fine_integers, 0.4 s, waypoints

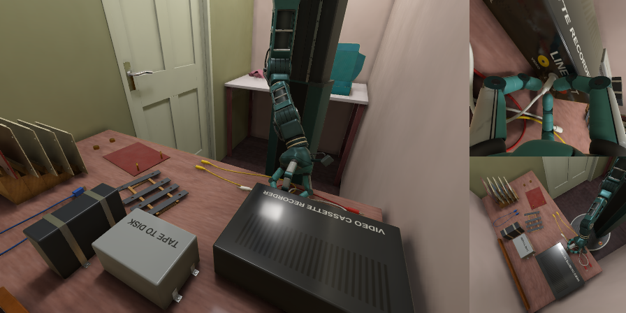R 385 260 43, 78 23 -58, 52 -75 40, 22, tips 0 -19 136, 17 10 136, -17 10 136. Base. Camera 792 462 438, -62 -59 -52, -70 72 1
38452,26020,4325,24831,10586,13920,2201,0,-1946,13632,1653,954,13600,-1677,968,13647,0,0,0

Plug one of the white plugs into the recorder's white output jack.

35710,25244,6264,24813,10569,13964,2141,0,-1929,13645,1651,891,13583,-1719,983,13657,20,0,-5
